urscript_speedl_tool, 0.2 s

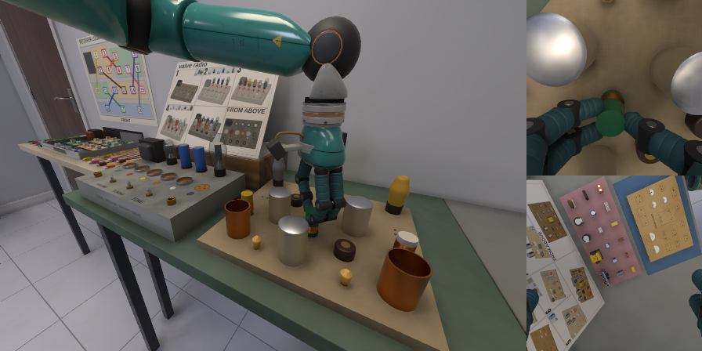R 384 -98 -241, 0 100 0, -66 -1 75, 126, tips 0 -75 146, 12 74 147, -12 74 147. L 86 187 288, 1 100 1, -27 0 96, 14, tips 0 15 143, 12 -16 146, -12 -16 145. Base. Head 49 23. Camera 235, 0 39 92, 100 0 0

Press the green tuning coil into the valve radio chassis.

speedl(in_tool([0.000, 0.000, 0.000, 0.00, 0.00, 0.00]), a=5) # right
rq_move(0) # right
set_thumb([0.000, 0.000, 0.000]) # right
set_index([0.000, 0.000, 0.000]) # right
set_middle([0.000, 0.000, 0.000]) # right
speedl(in_tool([-0.001, 0.000, -0.124, 0.00, 0.00, 0.00]), a=5) # left
rq_move(255) # left
set_thumb([0.000, 0.010, 0.004]) # left
set_index([0.000, -0.007, 0.004]) # left
set_middle([0.000, -0.007, 0.003]) # left
set_base([0.000, 0.000, 0.00])
set_head([0.00, 0.00])
